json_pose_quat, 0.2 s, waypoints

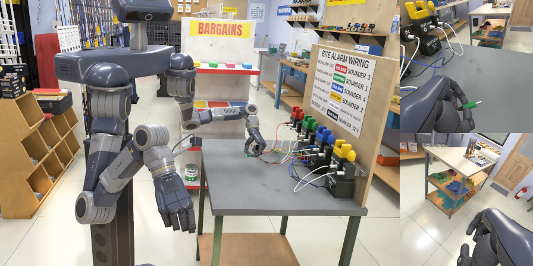R 423 -343 184, 19 18 -97, 70 -71 0, 8, tips 17 30 106, 18 63 108, 7 44 74, -10 40 66, -21 39 60. L 337 442 55, -19 -47 -86, -95 32 4, 0, tips 18 -36 106, 19 -57 107, 7 -45 64, -10 -43 57, -22 -42 52. Base. Camera 722 -942 661, -40 85 -33, 90 44 5
{"right": {"position": [0.423, -0.343, 0.184], "rotation": [0.049, -0.917, -0.377, -0.121], "gripper": 0.008, "thumb": [0.017, 0.030, 0.106], "index": [0.018, 0.063, 0.108], "middle": [0.007, 0.044, 0.074], "ring": [-0.010, 0.040, 0.066], "little": [-0.021, 0.039, 0.060]}, "left": {"position": [0.337, 0.442, 0.055], "rotation": [0.221, 0.568, -0.781, 0.137], "gripper": 0.000, "thumb": [0.018, -0.036, 0.106], "index": [0.019, -0.057, 0.107], "middle": [0.007, -0.045, 0.064], "ring": [-0.010, -0.043, 0.057], "little": [-0.022, -0.042, 0.052]}, "base": [0.000, 0.000, 0.000]}

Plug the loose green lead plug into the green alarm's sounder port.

{"right": {"thumb": [0.017, 0.031, 0.106], "middle": [0.007, 0.043, 0.073], "little": [-0.021, 0.039, 0.059]}, "left": {"position": [0.345, 0.458, 0.064], "rotation": [0.215, 0.633, -0.729, 0.150], "thumb": [0.019, -0.044, 0.102], "index": [0.020, -0.049, 0.104], "middle": [0.007, -0.045, 0.063], "ring": [-0.010, -0.043, 0.056]}}
